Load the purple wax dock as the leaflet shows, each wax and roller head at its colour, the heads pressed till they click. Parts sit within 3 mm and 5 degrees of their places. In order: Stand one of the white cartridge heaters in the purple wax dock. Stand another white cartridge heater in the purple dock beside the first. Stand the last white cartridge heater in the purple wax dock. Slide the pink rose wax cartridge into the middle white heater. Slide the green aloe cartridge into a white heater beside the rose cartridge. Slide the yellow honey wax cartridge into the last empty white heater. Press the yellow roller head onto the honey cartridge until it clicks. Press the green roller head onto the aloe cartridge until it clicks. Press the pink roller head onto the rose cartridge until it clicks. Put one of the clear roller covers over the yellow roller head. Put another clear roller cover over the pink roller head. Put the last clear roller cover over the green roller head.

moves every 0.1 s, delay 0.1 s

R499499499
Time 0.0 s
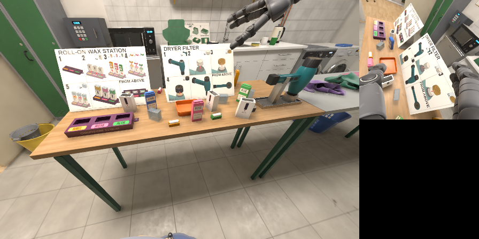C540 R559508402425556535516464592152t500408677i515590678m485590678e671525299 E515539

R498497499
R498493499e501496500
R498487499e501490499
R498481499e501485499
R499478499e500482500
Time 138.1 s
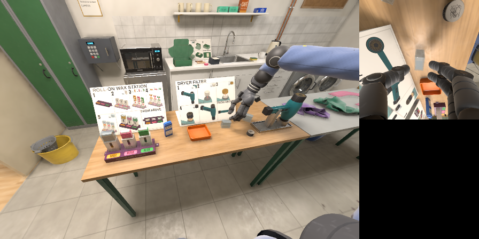C540 R585614403466594501498500400044t500466676i515532678m485532678e676522312 E492539

hold
R498503498
R497510498
R494518498500501499500
R492522498e501517506
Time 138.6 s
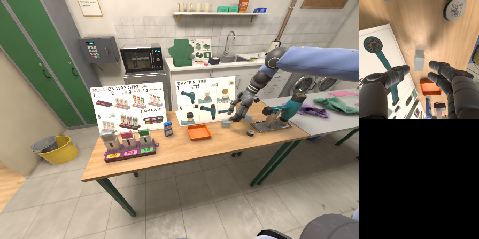C540 R585618402466594501498500400044t500466676i515532678m485532678e676523313 E492539

R492521498
R493517499t500503500i500497500m500497500
R494511499i500498500
R495507499i500498500
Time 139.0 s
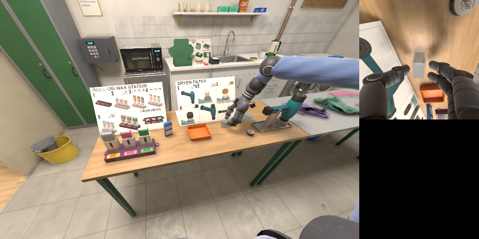C540 R582626402467594501497499400041t500468676i515531678m485531678e675528315 E492539

R497503499t500502500i500498500m500498500
R499500499t500500501i500499500m500499500
Rt500499500
Rt500504500i500497500m500496500
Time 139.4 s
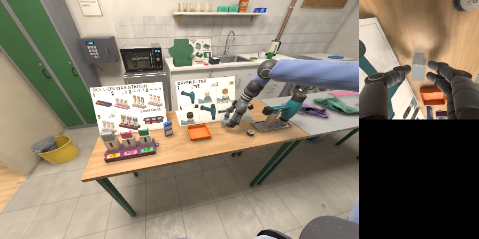C540 R581628402467594501497500400038t500469677i515529678m485529678e675528316 E492539

Rt500506500i500496500m500495500
R499499499i500496500m500495500
Rt500505500i500496500m500495500
Rt500501500i500496500m500499500
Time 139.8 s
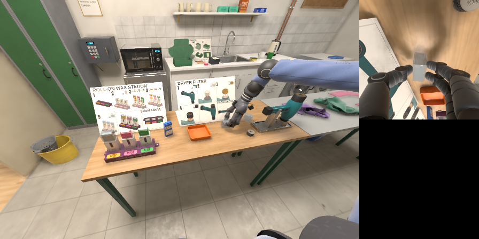C540 R581628402467594501497500400028t500474677i515525678m485524678e675528316 E492539

Rt500501499i500501500
Rt500505498i500498499m500497499
Rt500508497i500496498m500494498
Rt500509497i500494498m500493497
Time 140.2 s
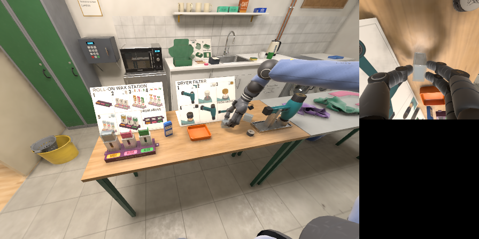C540 R581628402467594501497500400026t500476676i515525678m485524678e675528316 E492539

Rm500493498
Rt500508498
hold
hold
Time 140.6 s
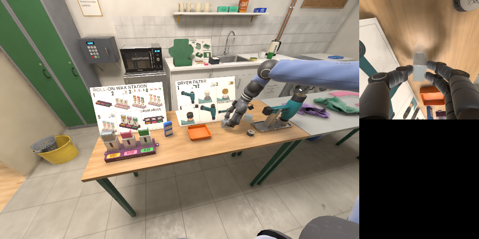C540 R581628402467594501497500400026t500476676i515525677m485524678e675528316 E492539

R498490499
R495482498
R481476493501499501500
R466474488500498501500e491486508
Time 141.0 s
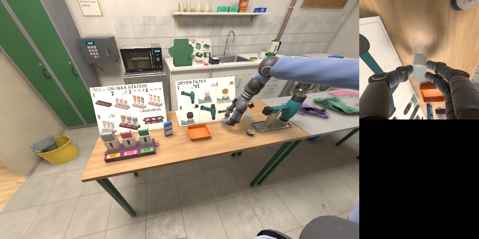C540 R578623401466594501497500400026t500476676i515525677m485524678e675527316 E492539

R452473484500497500500
R444475482500497500500
R442478481500497500500
R442479481500497500500e478482522
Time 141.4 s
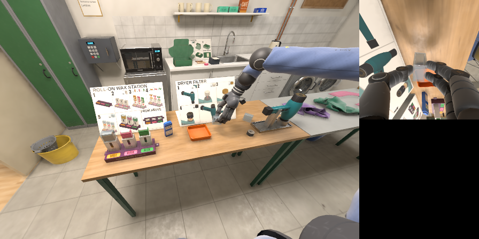C540 R557613394466594500501501400026t500476676i515525677m485524678e668519323 E492539

R442479480500497500500e475480523
R441479480499497501500e472481524
R440479480499497501500e472483524
R441480480500497501500e469483524
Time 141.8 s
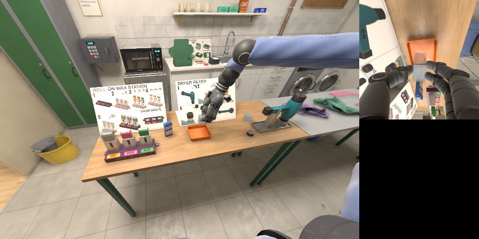C540 R532605386467594498505500400026t500476676i515525677m485524678e655510334 E492539

R440479480500497501500e466482524
R441479480500497501500e464482523
R441480480500497501500e462482522
R441480480500497501500e459483522
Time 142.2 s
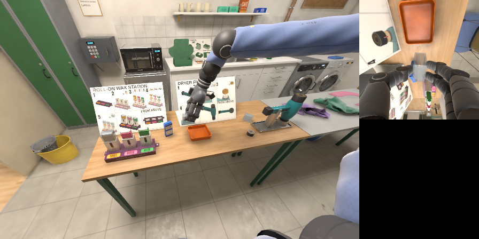C540 R508597378467594497509501400026t500476676i515525677m485524678e638500344 E492539

R441480481500497501500e456485522
R441480481500497501500e456485520
R441482480500497501500e454485519
R441484479500497501500e452486517
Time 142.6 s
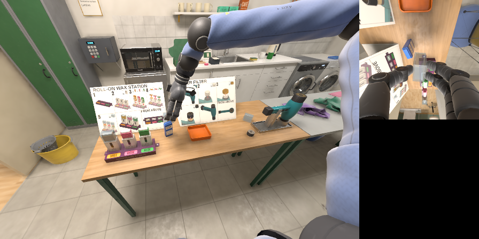C540 R484589370467594496513501401026t500476676i515525677m485524678e618492352 E492539

R439487479500497501500e449488517
R438490480500497501500e447492517
R439494480500497500500e446494516
R441498480500497500500e445496514
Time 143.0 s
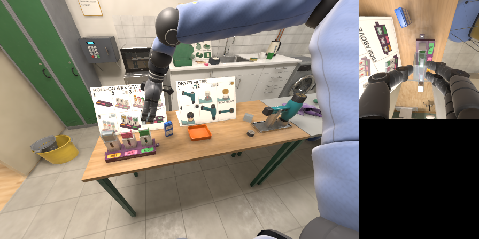C540 R458585362467594494518500402026t500476676i515525677m485524678e595487359 E492539

R447500482500498501500e452499511
R456502485500498501500e461501509
R470505489e473504507
R481506493
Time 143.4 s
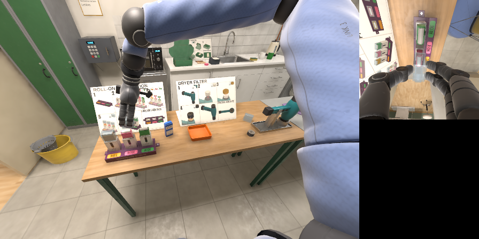C540 R440586356467594493521500402026t500476676i515525677m485524678e576485362 E492539

R492504496
hold
hold
hold
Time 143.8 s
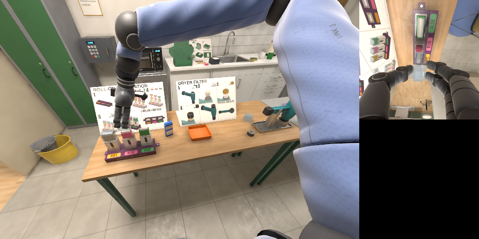C540 R438587355467594493521500402026t500476676i515525677m485524678e574486363 E492539

R499500499
hold
R499501499
hold
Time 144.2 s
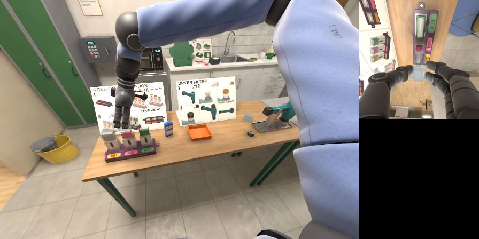C540 R438588355467594493521500402026t500476676i515525677m485524678e574486363 E492539

hold
hold
R499501500499498500500
R500503502499497499500
R500504502
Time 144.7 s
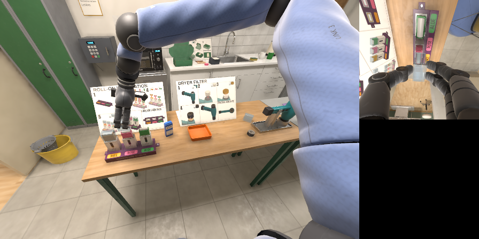C540 R438588355467594492522499403026t500476676i515525677m485524678e574487364 E492539

R499505500500499500500
R499506498
R499507499
R499510499
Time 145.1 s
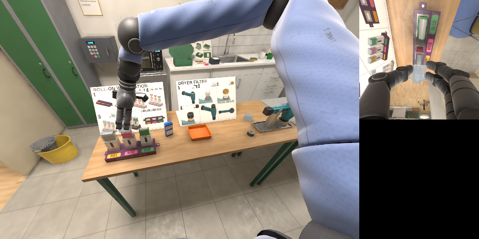C540 R438591356467594491524499403026t500476676i515525677m485524678e574489365 E492539

R499514499
R499518499
R499519499e497510505
R499516498
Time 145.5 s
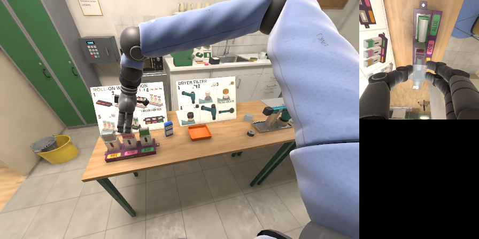C540 R438598356467594491524499403026t500476676i515525677m485524678e573493367 E492539

R499511498
R500506498
hold
hold
